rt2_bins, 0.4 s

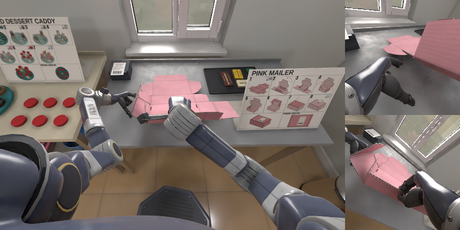R 414 64 944, 14 2 -99, 97 19 14, 0, tips 14 40 124, 24 50 125, 5 52 124, -10 43 56, -22 42 51. L 521 291 801, -15 -70 -70, -99 15 6, 96, tips 15 12 123, 24 -106 124, 6 -106 125, -10 -41 66, -21 -39 59. Base. Head 10 57. Camera 102 15 1428, 54 10 -84, 18 -98 0

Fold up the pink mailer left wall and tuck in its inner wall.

0 128 128 127 128 128 129 255 128 128 128 128 128 128 128 128 128 128 128 128 128 128 128 138 94 121 122 133 97 1 128 128 128 128 128 128 128 128 128 128 128 128 128 128 128 128 128 128 128 128
